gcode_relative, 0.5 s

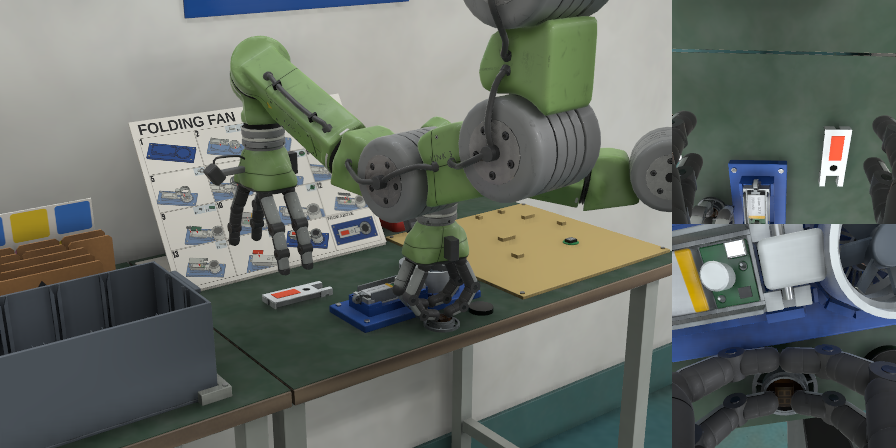R 383 -37 789, 0 0 -100, -36 -93 0, 0, tips 18 -9 128, 18 5 127, -18 12 131, -18 -12 131. L 538 148 909, 0 0 -100, 98 -21 0, 126, tips 19 74 146, 18 -74 147, -18 -74 147, -18 74 147. Base. Camera -369 913 1327, 68 -67 -31, -71 -70 -3

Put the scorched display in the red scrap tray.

T1 G91 G1 X-0.5 Y-0.1 Z13.6 A0.0 B0.0 C0.0 S0.9
T1 M100 (thumb) 0.0 -1.1 0.0
T1 M100 (index) 0.0 1.9 1.4
T1 M100 (middle) 0.0 3.0 2.0
T1 M100 (ring) 0.0 -3.0 2.0
